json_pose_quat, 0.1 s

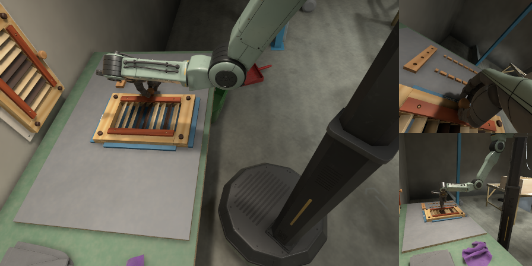R 578 197 75, 3 -3 -100, 40 -91 3, 21, tips 18 35 148, 31 75 149, 8 75 150, -13 51 67. Base. Camera -122 488 746, 48 -34 -81, -68 -72 -10
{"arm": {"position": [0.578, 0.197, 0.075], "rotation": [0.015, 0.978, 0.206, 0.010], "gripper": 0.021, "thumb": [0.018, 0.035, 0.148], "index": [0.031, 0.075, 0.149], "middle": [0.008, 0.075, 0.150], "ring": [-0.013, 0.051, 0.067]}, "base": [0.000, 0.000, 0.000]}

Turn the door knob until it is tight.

{"arm": {"position": [0.579, 0.197, 0.075], "rotation": [0.016, 0.999, 0.033, 0.001], "gripper": 0.006, "thumb": [0.020, 0.049, 0.144], "index": [0.030, 0.070, 0.148], "middle": [0.008, 0.067, 0.147]}}
